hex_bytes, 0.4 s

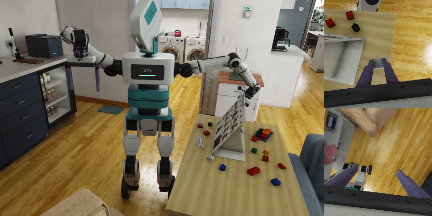R -387 419 1147, 0 100 0, -100 0 3, 128. L 552 759 1587, -49 87 0, -1 -1 100, 31. Base. Camera 812, 1 41 91, 100 -3 0

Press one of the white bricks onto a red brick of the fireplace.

8008008008008008000005567345EB7CC7A5915FFF800800800
